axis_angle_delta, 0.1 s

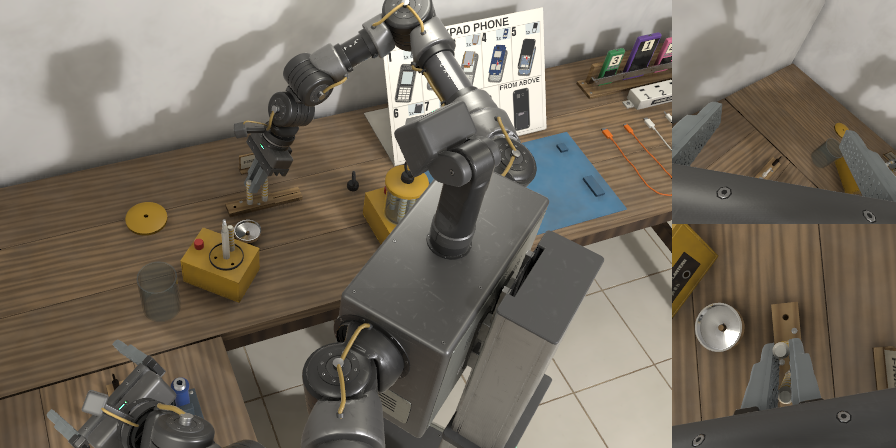R 566 -185 73, 21 38 -90, 88 -48 0, 11. L 335 471 413, 90 -16 -40, -8 -97 21, 110. Base. Camera -173 770 1405, 31 -56 -77, -84 -55 7

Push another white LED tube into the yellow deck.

right position: -0.5 0.2 2.9; rotation: 0.04 0.05 -1.00 1.0; gripper: 0.7
left position: 0.0 0.0 0.0
base: 0.0 0.0 0.0
